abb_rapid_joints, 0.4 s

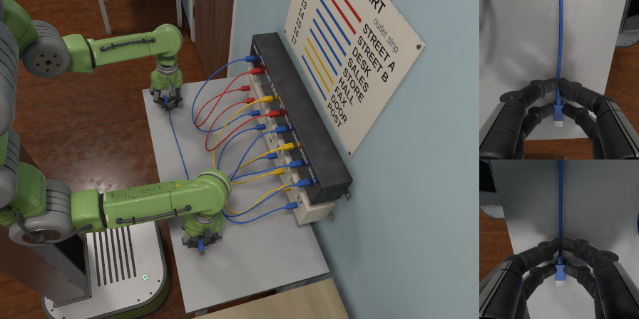R joints 2 -19 15 92 142 115 143, 335 -207 19, -9 0 -100, 99 -5 -9, 0, tips 19 -2 146, 18 7 146, -18 12 146, -18 -11 145. L joints 14 -31 46 68 32 -105 19, 340 268 19, -8 0 -100, -100 0 8, 0, tips 19 4 147, 18 -7 147, -18 -12 146, -18 11 146. Torso joints 805. Base. Camera 257 -530 925, 23 49 -84, 95 -29 10
T_ROB_R: MoveAbsJ [2.0,-18.7,15.4,92.1,141.7,115.1,142.5], vmax, fine, tool0;
T_ROB_R: g_MoveTo 0.0;
T_ROB_R: Set_thumb [18.6,-1.5,145.8];
T_ROB_R: Set_index [18.4,7.2,146.4];
T_ROB_R: Set_middle [-18.4,12.3,145.6];
T_ROB_R: Set_ring [-18.4,-10.7,145.4];
T_ROB_L: MoveAbsJ [14.1,-31.4,46.2,67.9,32.2,-105.3,19.4], vmax, fine, tool0;
T_ROB_L: g_MoveTo 0.0;
T_ROB_L: Set_thumb [18.6,4.0,147.2];
T_ROB_L: Set_index [18.4,-7.2,146.6];
T_ROB_L: Set_middle [-18.4,-12.1,145.7];
T_ROB_L: Set_ring [-18.4,11.0,145.6];
Set_torso [805.0];
Set_base [0.0,0.0,0.0];

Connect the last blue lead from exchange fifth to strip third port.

T_ROB_R: MoveAbsJ [0.9,-20.8,23.2,94.3,131.8,132.0,126.6], vmax, fine, tool0;
T_ROB_R: Set_thumb [18.8,29.0,123.9];
T_ROB_R: Set_index [18.4,-35.6,112.4];
T_ROB_R: Set_middle [-18.4,-30.0,115.3];
T_ROB_R: Set_ring [-18.4,30.4,115.1];
T_ROB_L: MoveAbsJ [11.0,-32.4,56.4,67.5,40.8,-122.2,23.9], vmax, fine, tool0;
T_ROB_L: Set_thumb [18.6,-29.2,122.7];
T_ROB_L: Set_index [18.4,36.8,111.4];
T_ROB_L: Set_middle [-18.4,30.2,115.1];
T_ROB_L: Set_ring [-18.4,-30.9,115.1];
